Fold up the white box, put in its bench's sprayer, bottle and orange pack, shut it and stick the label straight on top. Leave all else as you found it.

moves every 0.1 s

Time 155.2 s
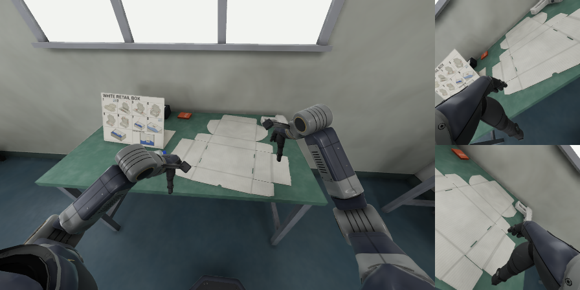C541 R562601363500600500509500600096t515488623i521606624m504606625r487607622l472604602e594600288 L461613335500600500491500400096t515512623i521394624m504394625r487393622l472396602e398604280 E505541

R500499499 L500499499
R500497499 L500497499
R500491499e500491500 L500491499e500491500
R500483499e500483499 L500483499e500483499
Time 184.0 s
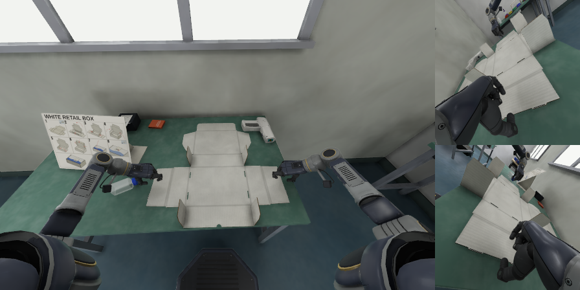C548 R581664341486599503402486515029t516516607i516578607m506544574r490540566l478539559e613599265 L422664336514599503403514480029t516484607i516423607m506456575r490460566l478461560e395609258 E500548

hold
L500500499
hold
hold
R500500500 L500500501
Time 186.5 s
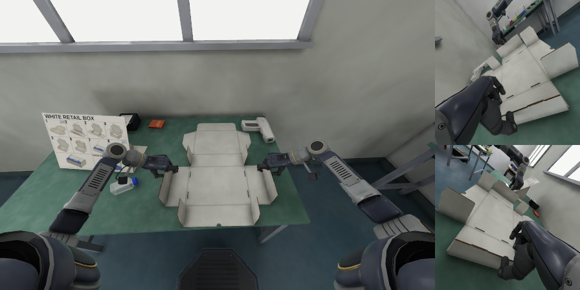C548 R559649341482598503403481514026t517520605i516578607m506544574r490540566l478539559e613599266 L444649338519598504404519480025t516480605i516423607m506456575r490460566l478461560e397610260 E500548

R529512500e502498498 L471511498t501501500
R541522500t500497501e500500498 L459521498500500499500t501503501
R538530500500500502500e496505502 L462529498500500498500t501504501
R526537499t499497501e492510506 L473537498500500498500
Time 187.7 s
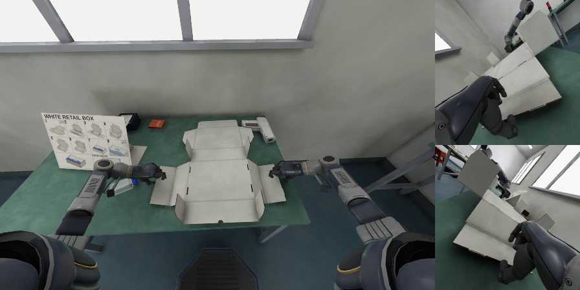C548 R572662341457590506411456513028t515513608i517569607m506544574r490540566l478539559e608606266 L431662337543590509412544482027t515486608i517431608m506456575r490460566l478461560e400614259 E500548

R499497498i500495500 L501497498500500496500i500505500
R501499498500500502500i500495501 L499500499500500498500i501505500
R501499499i501495500 L498500499i501505500
R501500499i500495500 L498499498i501505500
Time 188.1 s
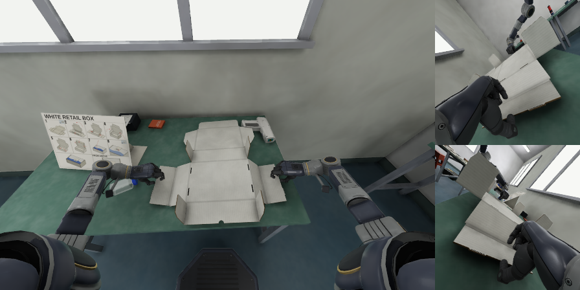C548 R573662341455589506412454513025t516514608i518563608m506544574r490540566l478539559e607606267 L430662337545589509413545482023t515485608i518437608m506456575r490460566l478461560e401614259 E500548

R502500499i501495500 L498499498i500505500
R502499498i500495500 L498500498500500499500i500505500
R502499498i501495500 L497500498i500505500
R502499499i501495500 L497500499i501505500
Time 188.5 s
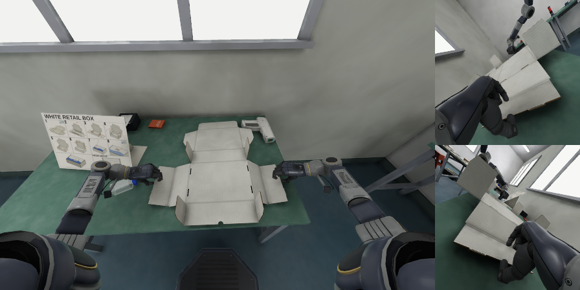C548 R575662341455589506412454513021t515514608i519557608m506544574r490540566l478539559e607606267 L429662337545589509413546482020t515485608i518443608m506456575r490460566l478461560e400614260 E500548

R502499499500500501500i501495500 L497499499i501505500
R502499499i500495499 L498499499i500505500
R502500499t500504500i500498498m500500499r500500499 L498500498500500499500t500497500i500502498m500500499l500500499
R501499499t500505500i500499498m500500498r500500498l501500498 Lt500496500i500501498m500500497r500500498l501499498
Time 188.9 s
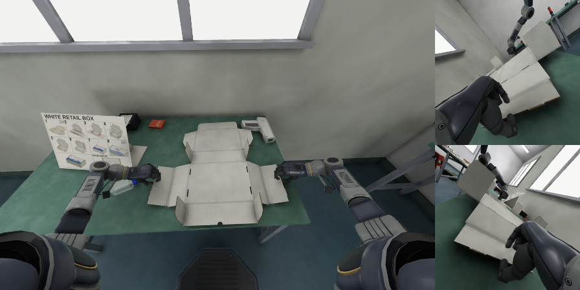C548 R576662341454589506412454513017t516516608i519552607m506544574r490540566l478539559e607606268 L428662337546588509413547482017t515484608i519448607m506457574r490460566l478461560e400614260 E500548

Rt500505499i500498499m500500497r500500497 L499500499t501495498i500502498
Lt501494498i500503499m500500497r500500498l500499498
Ri500499500m500500498r500501498l500500499 Lr500499498l500500498
R498500499l500500499 Li500502500
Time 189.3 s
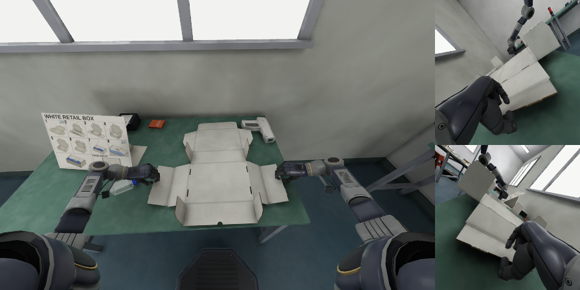C548 R576662341454589506412454513014t516519607i519551606m506544571r490541563l479540557e607606268 L427662337546588509413547482010t516478606i520451606m506456570r490459563l479460557e400613260 E500548

R499501499m500500499 L501501499
R500503499 L500503499
R501503499 L500504499
R501503499t501504499i501497500 L499503499t501498500i501503499e498498501
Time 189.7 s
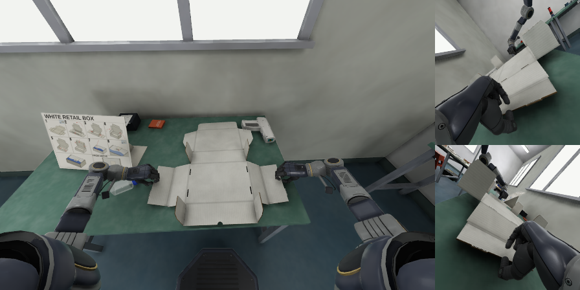C548 R577663340454589506412454513013t516519607i519551606m507544570r490541562l479540557e607606268 L427663337546588509413547482009t516478605i520451606m506457570r490459562l479460556e400613261 E500548

L500502499t501497500e498498501
Lt501497500i500503499e500499500
Ri500499499 Lt501497500
Li500501500
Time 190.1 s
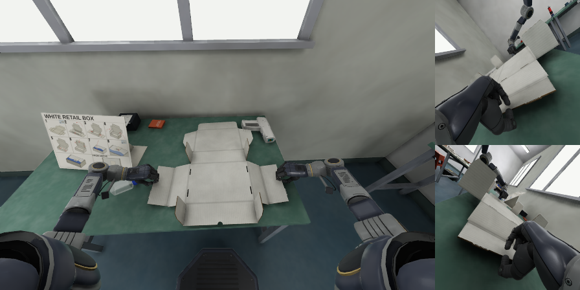C548 R577663341454589506412454513009t516522606i520548606m506544570r490541562l479540557e607606269 L426663337546588509413547482004t517475605i520454605m506457570r490459562l479460556e399613261 E500548

L502500499
hold
hold
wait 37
R500500499500500498500 L501501499500500502500
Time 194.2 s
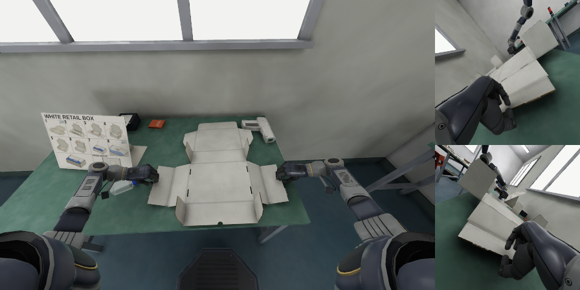C548 R577663341454589506412454513008t516522606i520547605m506544570r490541562l479540557e607606269 L426663337546589509413546482003t517474605i520455605m506457570r490459562l479460556e399613261 E500548

R502501500500500496500t499500500i499504502e504495500 L499502500500500504500t499501501i499496502
R503502500500500495500t499497500i497516503m500500502r500500502l500500501 L498502500499500505500t499505502i498483504m500500502r500500502l500500502
R503501500499500495500t499495501i496526502m500500504r500499503l500500502 L497501500499500505500t499508501i497476502r500501503
R503501499499500495500t499495500 L496501500499500505500t499507501i497477500m500500502r500501503
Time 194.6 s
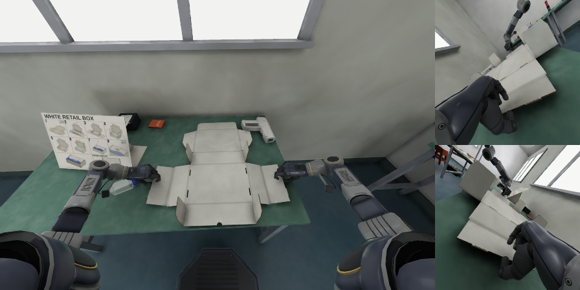C548 R579664341461592505409461513022t515519607i517568608m507543573r490540565l478539558e609604268 L425664337539592507410540482019t516480607i518435608m506457572r490460565l478460558e399612260 E500548

R503501499500501495500t499496500i498515499r500500502l500500502 L496501500499500505500t499506500i497483499m500500503l500500501
R503501500500501495500t500498500 L496501499499500505500t500503500m500500502l500500501
R504501500499500495500t501499500i500503500 L496501499499499505500t501501500
R503501499499500496500t501500500 L497501500500500505500i500499500
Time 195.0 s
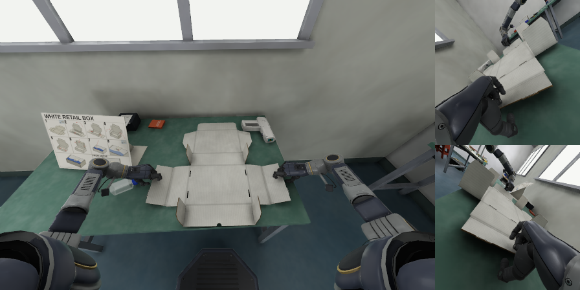C548 R580665341468595505406468514029t516516607i516577608m506544574r490540566l478539560e610603267 L423665337532595506407532481029t516484607i516423607m506457574r490460566l478461559e398611260 E500548

R502500499500500497500 L498501500500500504500
R502500499500500497500
L499500499500500501500
hold
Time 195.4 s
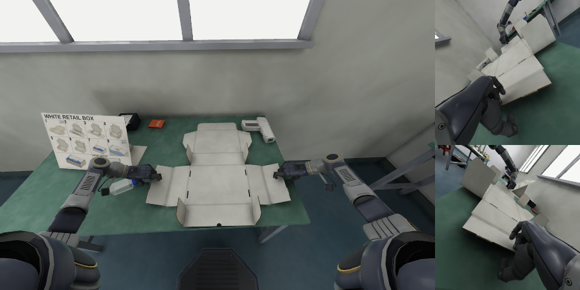C548 R581665341471596504405471514029t516516607i516577608m506544574r490540566l478539560e610602267 L422666337529596506406529481029t516484607i516423607m506457574r490460566l478460559e397611260 E500548

hold
L500499499
hold
R499501499500500499500 L501500499500500501500
R493506499499500496500 L508506501499500504500
R487511499499500493500 L515511502498501507500
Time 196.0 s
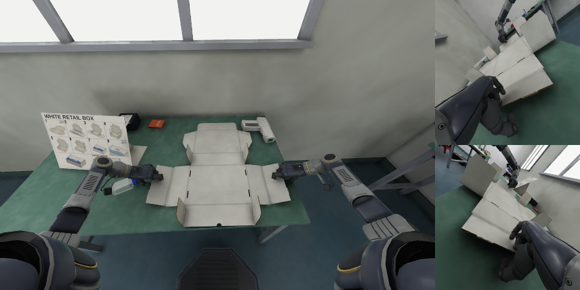C548 R579668341475597503404475514029t516516607i516577608m506544574r490540566l478539560e610603267 L424668338525597505405525481029t516484607i516423607m506457574r490460566l478460559e398611260 E500548

R483508499 L518508501
R483501498500500501500t500504500i500496500 L517501500501500499500t500495499i500504500e503503499
R487492498501500507500t501505500i501495500 L513492499502499493500t500494499i500505500
R493485499502501512500i501495500e498502499 L508486498502500488500i501505500
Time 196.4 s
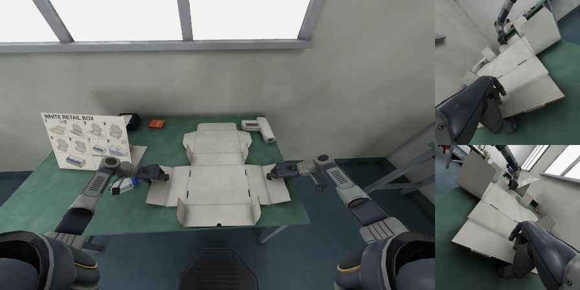C548 R573667341471596504405471514024t516520607i517573608m506544574r490540566l478539560e609605266 L431667338529596506406529481023t516479606i516427607m506457574r490460566l478460559e399613260 E500548

R497483498503500515500t501503500i501495500e498502500 L504483498503500485500i501505500
R498484499503500515500t500498500i500495500 L502484499503500485500t501498500i501505500
R500490499501500509500i500495500 L499490499502500491500t500503500i500505500
R502497499500500503500i500495500 L498496499501500497500i500505500
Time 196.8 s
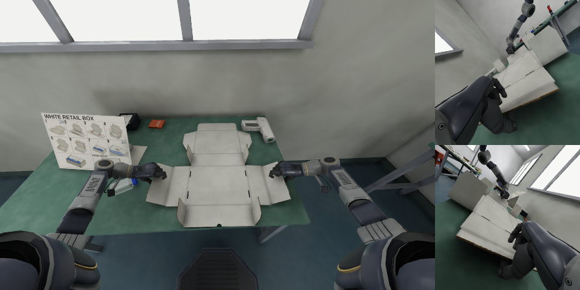C548 R572661340455589507412455514022t516519607i517567608m506544574r490540566l478539560e608606265 L432661338545589509413545483020t517479606i517433607m506457574r490460566l478460559e400614260 E500548

R503499499i501495500 L497500499i500505500
R503499498i501495500 L496500499i501505500
R504500498i501495500 L496500498500500500500i501505500
R504500499500500501500i500495500 L496500498500500499500i501505500
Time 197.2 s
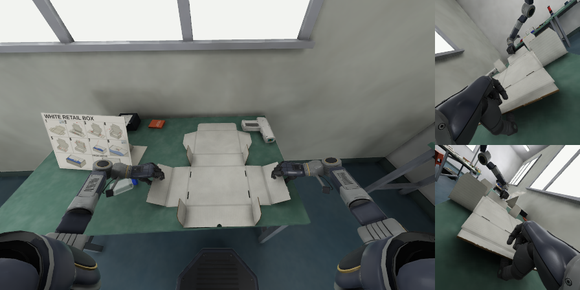C548 R574662340455589507412454514019t516519607i518561608m506544574r490540566l478539560e608606266 L430662338545589509413546483018t516481606i518439608m506457574r490460566l478460559e400614260 E500548

R503500499i500495500 L497500499i500505500
R503500499i501495500 L497500499i500505500
R503500498i501495500 L497500498i500505500
R503500498i501495500 L497500498i501505500
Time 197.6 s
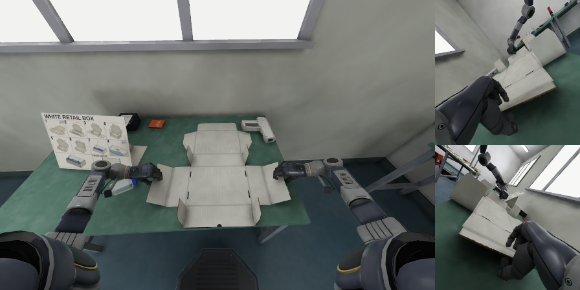C548 R575662340454589507412454514016t516519607i519555608m507544574r490540566l478539560e608606266 L429662337546589509413546483015t516481606i519445608m506457574r490460566l478460559e400613260 E500548

R504500498i500497500 L497500499i501505500
R503500499t500505499i500497498m500500499r500500499l501500499 L497500499t500498500i500501499
Rt500504500i500498500m499500500r500499500l501500500 Lt501492499i501505497m500500498r500500498l501500498
Rt501505500 L499499499t501496500i500501500m499500500r500500501l501500500
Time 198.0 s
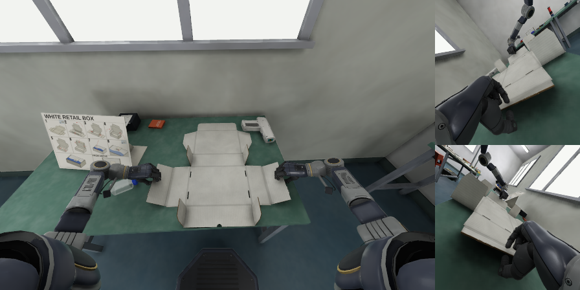C548 R576662340454589507412454514010t516523607i519552608m506543574r490540566l479539559e608605267 L428662337546589509413546483008t517476606i520449606m506457573r490460565l479460558e400613261 E500548

Rt501505500m500500501 Lt501495500m500500501r500500501
Rt501505500 Lt500496500
Rt500505500r500501500 L500500499500500499500t501495500
R501501499t500502499i500498498 L499501499t500495500
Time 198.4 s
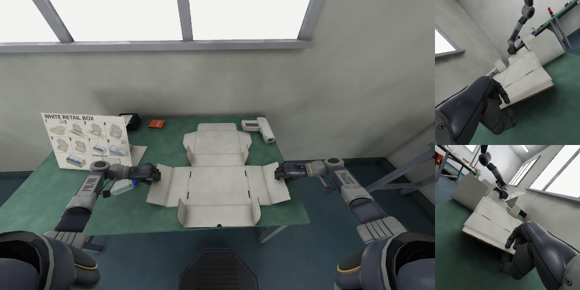C548 R576662340454589507412454514004t517528607i519551608m506543574r490540566l479539559e608605267 L428662337546588509414547483004t518471606i519449608m506457574r490460566l479461559e400613261 E500548

R502502499t500506497i501493495m500500498r500501498l500500498 L498502499t500495500
R502502499t501512495i502489493m500500497r500500497 L498503499t500495500
R502502499t502513494i503487492m500500497l500500497 L498503499t501497498i501505497m500500499r500500499
R502502499t501511494m500500497r500500497 Lt501493496i502510494m500500497r500500497l500500498
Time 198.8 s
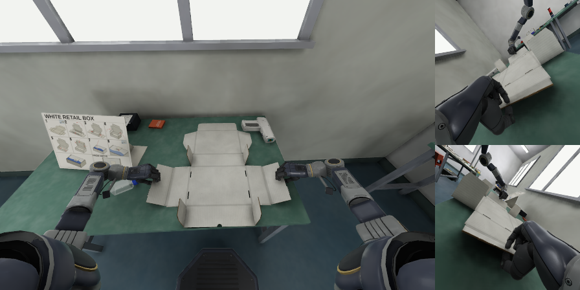C548 R577663340454588507413453514000t518532607i519551607m506543571r490540563l479540557e608605267 L427663337547588509414547483001t518468607i519447608m506457574r490460566l479461559e400613262 E500548

R501502499500500500500m500500497r500500497l501500498 Lt501488493i503515490
Rm500500497r500500497l501501498 Lm500500497r500500497l500500497
Rm500500497r500500497l501501498 Lm500500497r500500497
Rt501510492m500500497l500500498 L500500499500500501500i503514491m500500497r500500497l501499498
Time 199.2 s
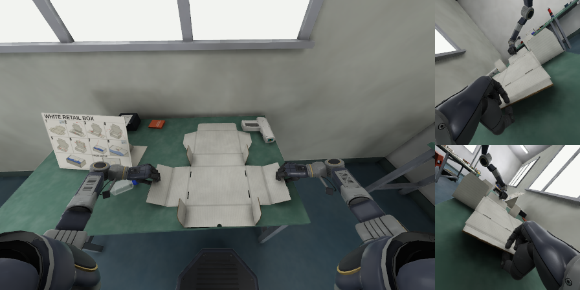C548 R577663340453588507413453513000t517532608i519551608m507544567r491540560l479540554e607605268 L427663337547588509414548483000t518467607i519448608m507456570r490460562l479460556e400613262 E500548

R496498499m500500497r500501497l500500498 L503497499m500500497r500500497l501499498
R492494498 L507494499
R490493498500500498500m500501497l500501498 L509493498500500501500m500500497r500500497l500500498
R489493498r499501499 L511492498500500502500
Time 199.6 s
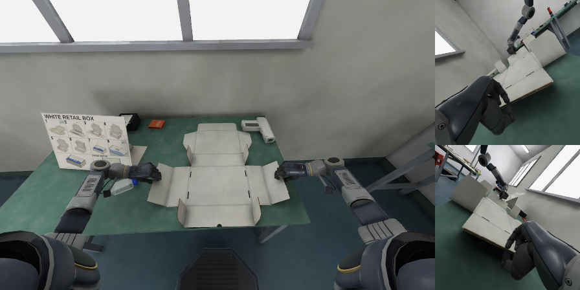C548 R575660340455589507412454513000t517534606i519550607m507544564r491541557l479541552e608606266 L429660337546589509413546483000t518465606i519448608m507456567r491460559l479460553e400613260 E500548

R487489497499500498500 L513489498499500502500t501491494m500500497r500499498l500500498e498501494
R485484497499500497500e506497491 L515486498499500502500e497500494
R483479498500500496500t501506496i503486490r500501499l500501499e507494492 L517480498499500503500
R481474499500501495500e507493494 L519474499499499505500t501493496i503513490m500499498r499499499l500499499
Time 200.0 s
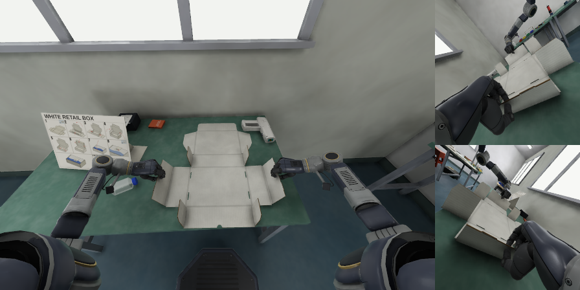C548 R568652339459591506410458513000t518535605i519550608m507545563r490542556l478542551e610605262 L436653337542591508411542483000t518464604i519449608m507456564r491459557l479459552e399614257 E500548

R478474499499501494500e507492497 L522473499499500507500
R476476498498500492500e507490501 L524476499499500508500
R473479498498500491500e507488505 L527479500498499509500t501493497r500499499
R471482499499500490500e507486509 L529481500498499510500
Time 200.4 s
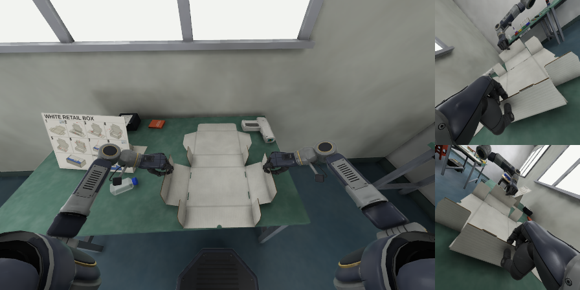C548 R558643339472596504405471514000t517536605i519550608m507545563r490542556l478542551e614600262 L446643337529596505406529481000t518464604i519449608m507455563r490458556l478458551e397611258 E500548

R469484499499500489500i503486488r500501500 L530483500498500511500
R468486499498501489500 L532485500498500511500
R467490499498501489500 L533489500498500511500
R466493499499500488500e498480529 L534492500498500512500
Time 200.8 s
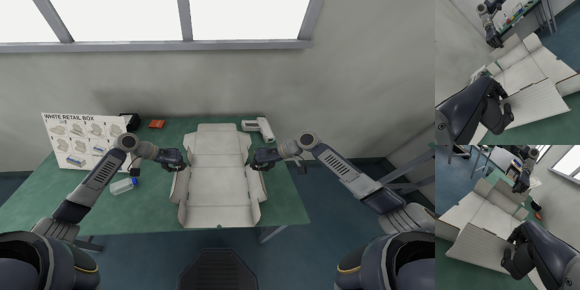C548 R544638339490599501402490515000t517536604i519551609m507545563r490543556l478542551e615593270 L460638337510599502402511482000t517464604i519448609m507455563r490458556l478458551e395606266 E500548

R466496499499500488500e494479533 L534495500498499512500t501494498i503514488r500499500
R466499499498501488500t501504498e489481535 L534499500498499512500
R466503499498501488500e483483537 L534504500498499512500
R470506499498501489500e481486534 L530506500498499511500
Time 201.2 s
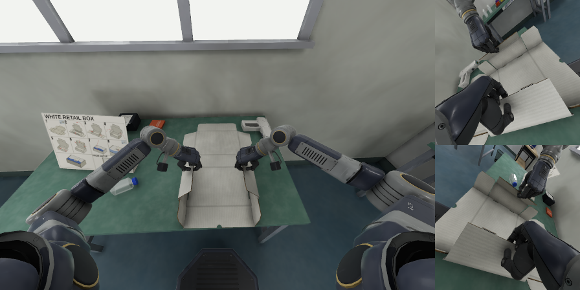C548 R530638338510600498402510515000t517536604i519551610m507545563r490543556l478542551e610584286 L474638338491600498402491481000t517463603i519448609m507455563r490457556l478458551e399600281 E500548

R496501499500501498500 L504501499499500503500
R526493500502501508500t502503500i504484486 L475493498502500493500t501495500i503515487
R541491499502501512500 L460491498503499487500e481511461
R544495499502500513500t501502501i503487489 L457495497502500486500t501496500i502513489
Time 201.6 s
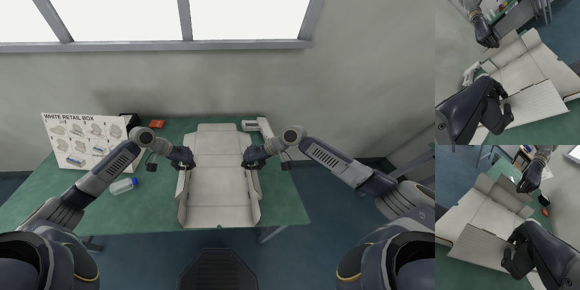C548 R540636339500600500401500515000t517536604i519551609m507545563r490543556l478542551e614585280 L464636337500600500402500481000t517464604i519449609m507455563r490457556l478458551e396601276 E500548

R543500500502500513500t500501500i501495497e511518463 L456500498502500487500t501498500i501505497
R543505500502500513500t500500499i500501501e506517468 L456505499502500488500t500500499i500499501
R543510500502500512500t500498500i500503501e502517473 L457509499503500488500t500502499i499497501
R540512500502500511500t500496500i500505501e499516480 L460511498503500489500t499503499i499495501
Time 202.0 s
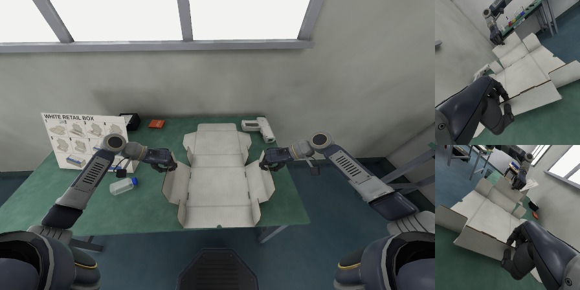C548 R558639339482598503403482515000t517534605i519552609m507545563r490543556l478542551e617593266 L446638337519598504404519481000t517465604i519447609m507455563r490457556l478458551e394606262 E500548

R530500500t500495501i499505501 L471501498501500494500t500505500i500495501
R518487500t499490501i498515499m500499505r500500503l500499501 L482487499t499511502i498485499m500501505r500502504l500502502
R512480500t498483505i497521498m500499506r500498506l501498505 L488481499500500502500t498518505i497480498m500501506r500501504l500502505
R509480498499500499500t499487501i498517498m500500506r500499504l500498504 L492480499t499508503i499494499m500500507r500503504l501502505
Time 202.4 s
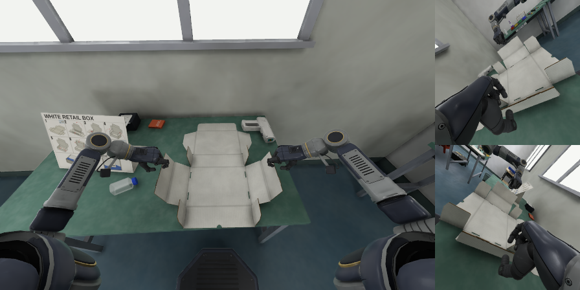C548 R566633339479598503403479515023t516520608i517571608m507543568r490542560l479540554e618592263 L439633337521598504404521481022t516480607i517430608m507456568r490459560l478461555e392605259 E500548

R497483491498498497500t499495500m500500506r500498505l500498506 L513483499499500505500t500504500i499495499m500500506r500501505l500500502e494488510
R482489483497496496500t501501498m500500505r500498504l500499504 L538487500498500509500t499507505i499491502m499500505r500501505l500500502e498487520
R477494478497495496500l501500504 L550492499498500509500t499512513i498481514r500499503l500500502e503491525
R478497476498495496500t501504500i500496500m499500502r500500503l501500502 L552496497499500507500t499521517i498478517m500500502r500500502l501501503e507495525
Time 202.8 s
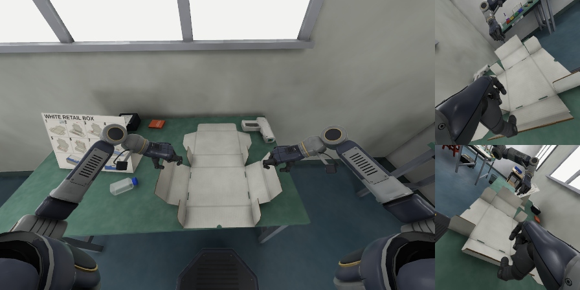C548 R559629332485599498402485510026t516519606i516575608m507544573r490540565l479539559e620589263 L454629337509600501402510481039t515490617i515415619m506456573r490460565l478461558e391601267 E500548

R480500473498496497500t501505500i501495500 L551500495499500505500t501524510i500477511l500500502e509498524
R483503471498498498500i500495500e503500490 L550502494500500503500t502517503l500500502e512500524
R485506470498498498500i500497500e503502487 L550503493500500502500t500507499i500493499e515500525
R486507470t500501500i500498500e501503486 L550503494500499502500t499502500e518499526
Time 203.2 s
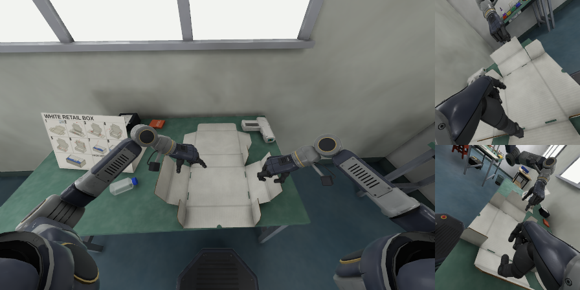C548 R551631319489599495401489506018t517523607i517570608m506543574r490540566l479539559e621589258 L477630335504600500402504481068t516509624i515397624m506456574r490460566l478461560e396600278 E500548

R487507470499498499500t500501500 L550506494500499502500i500499500e521500527
R487507470498498498500t500500499i501497499r500500499 L549510494500500502500e523501526
R487508471498498498500t500501500i500499500r499500500 L542520495e524505520
R487509471499498499500i500501500 L534530496500500501500
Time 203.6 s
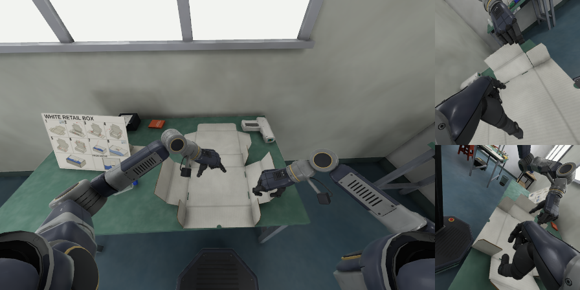C548 R546635306491599493400492503017t517524606i517568608m506543574r490540566l479539559e621590251 L497637333501600500402500481069t515510624i515396624m506456574r490460566l478461560e406600289 E500548

R488512471499498499500i500501500 L521540497
R489515474499498499500 L509545497
R493517481 L501542498
R497518489r501500500 L499534499e504510492
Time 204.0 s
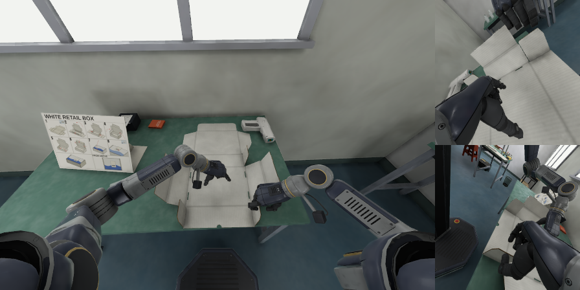C548 R542642297493599491400493501017t517525607i517569607m506543574r490540566l479539560e620593245 L501655332500600500402500481069t515510624i515396624m506456574r490460566l478461560e412608286 E500548

R499514495 L499522500e502505496
R500508498 L499512500
R500503498 L499505499
hold
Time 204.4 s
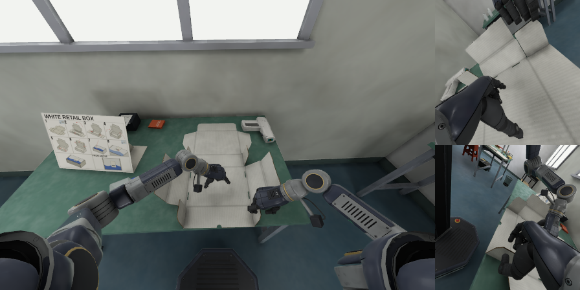C548 R542646296493599491400493501017t517525607i517569607m506543574r491540566l479539560e619595243 L501661332500600500402500481069t515510624i515396624m506456574r490460566l478461560e412610285 E500548

L499500499
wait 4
L499499499
hold
hold
R500503499t500503500i500497500 L500510498
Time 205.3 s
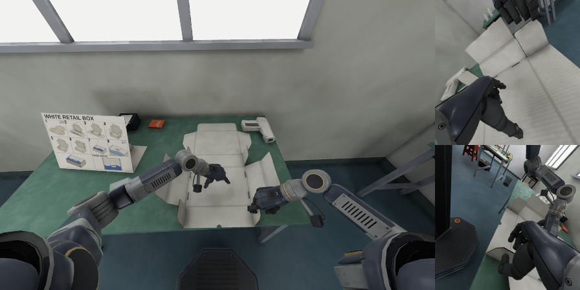C548 R542645296493599491400493501017t517525607i517569607m506543574r491540566l479539560e619595243 L501661332500600500402500481069t515510624i515396624m506456574r490460566l478461560e412610285 E500548

R500507499500500499500t500505500i500495500 L500519497500500501500
R499509499 L500518497
R499509499i500496500 L500513499
R499509498t500502500 L500510499
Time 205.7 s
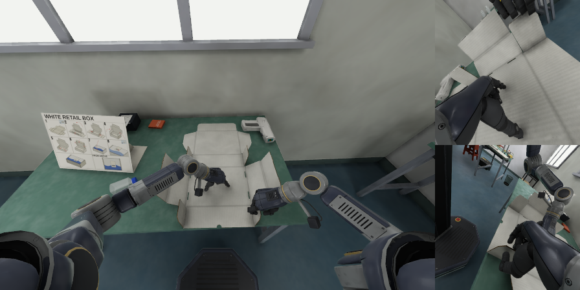C548 R542649296493599491400493501010t517530607i518565608m506543574r491540566l479539560e619596243 L501668332500600500402500481069t515511623i515396624m506456574r490460566l478461560e414612283 E500548

R499508498500500499500 L499510499
R499505499t500499499i500498499 L498510499
Rt501503498i501494498m500501500r499500498l500500498 L498510499
Rt501507496i501491496m501500498r500500497l500500497 Lt501498501
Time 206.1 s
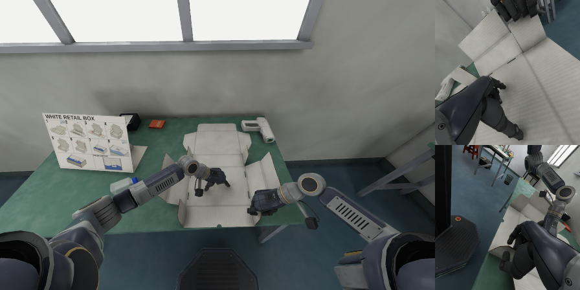C548 R542651296494599491400494501007t517531606i518561607m506543571r490540566l479539559e618597244 L501668333500600501402500481071t515512623i515397624m506456574r490460566l478461560e414613284 E500548

Rt501509496i502491496m501500497r500500497l501500497 Lt501497501
Rt501513494i502488494m500500497r500500497l501501497
Rt502514494i502489494m500500497r500500497 Li500499500
R500500500t502514494i502489495m500500497r500500497l500500498 Lt501496501
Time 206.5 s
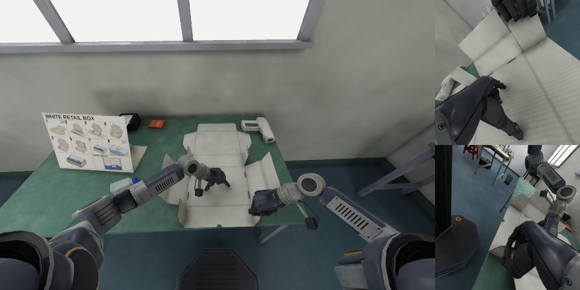C548 R542651296494599491400494501000t518538603i519554604m506543567r490540562l479540555e618597244 L501668333500600501402501481070t515512623i515397624m506456574r490460566l478461560e414613283 E500548

R500499502t502514493i503487494m500500497r500500497l500500498
R499495511500500499500t502514492l500500498 Lt502496501
R498489522500500498500t502516491i503485492m500501498r500501497l500501498e502495525 Lt501495502
R497489528500500497500t502516490i503485491l500501498e501494532
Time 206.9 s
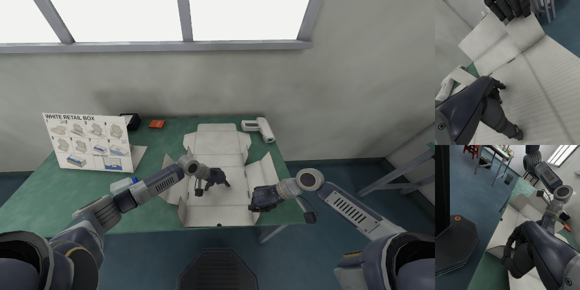C547 R542649300495599491400495501000t518539605i519553606m507544564r490540558l479540553e619596250 L501668333500600501402500481070t514512623i515396624m506456574r490460566l478461560e414613284 E500548

R497492530500501497500e499495531 Li501499500
R498496531i503485490r499501499l500501499
R498499532501500498500 Lt502495502
R498503533501500498500 Lt502497501i501501500
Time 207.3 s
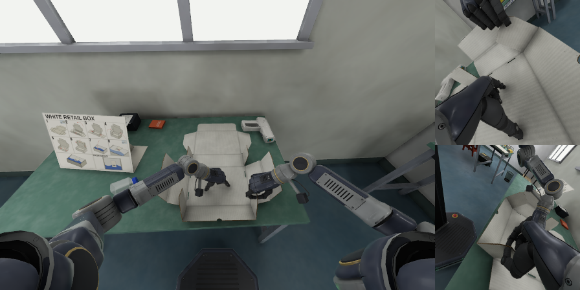C547 R540646312498600491400498501000t519539605i520553606m507544563r490542557l478541551e617595263 L501668333500600501402500480070t514511623i515396624m506456574r490460566l478461560e414613284 E500548

R499507532i503485489r500501499 Lt501494502i501506502m500500499r500500499l501500499
R500511531 Lt500492502i500507502m500500497r500500497l501500497
R500514529501500499500e491500522 Lt500494502i500505502
R500516527 Lt500495501i500504501m500500497r500500497l500500497
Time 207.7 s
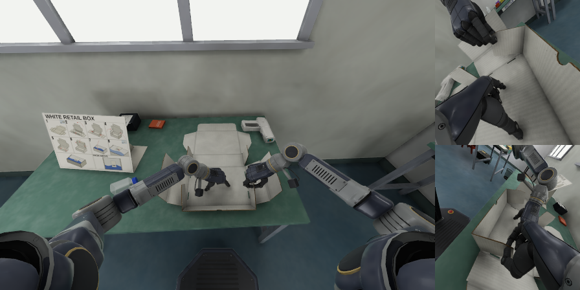C548 R540649325499600491400499501000t519539605i519553606m507544563r490542556l478542551e613595273 L501668333500600501402500481069t515511623i515397624m506456572r490460563l479461557e414613284 E500548

R500519525 Lt501496501i501503501m500500497r499499498l500499498
R499521523 Lt501497501i501501500m500500499r499499500l500499499
R500520520t501512493i502488492r500501500 Ll500500501
R500512512t500504498i501496498r500501500 Lm500500502r500500502
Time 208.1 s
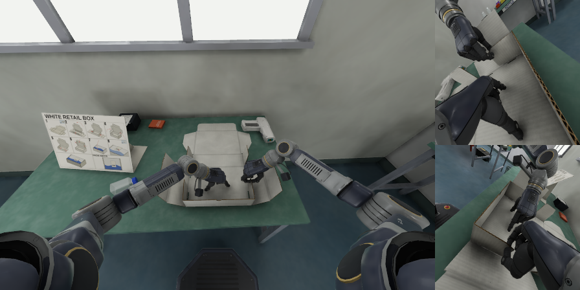C548 R540657334500600491400500501000t518539605i520553606m507544563r490542556l478542551e608597279 L502668333501600501402501481069t515512623i515398625m506456570r490459562l479460556e414613283 E500548

R500503505t500499500i500501500r500499500 Lt500497501i500499500
R500499504t500498500i500502500r500499500 Ll500500501
R500495506501501500500t500496501i500504500 Lm500500501r500500501
R501482516504501501500t499495501i499505500e502491506 Lt501498501
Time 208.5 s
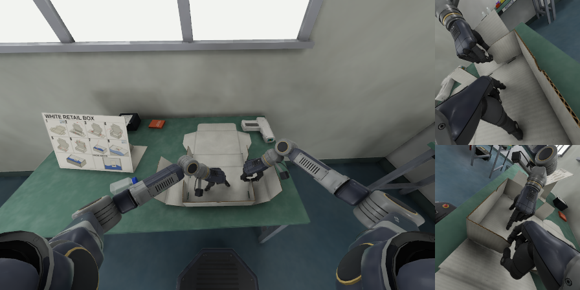C548 R540657336500600492400500501000t519536605i520555606m507544563r490542556l478542551e607597280 L501668332501600501402501481070t515511623i515397624m506456572r490460564l478461558e414613283 E500548

R501471525507500503500t499488501i498513501m500499505r500500503l500500503e502487510 Lm500500501r500500501l501500501
R501472533508500503500t498488501i497515501m500500506r500499504l500499503e497488515
R501480540507500502500m500500506r500499507l501498506e491490520
R502488544506500501500t499495500m500500506l500499503e486491523
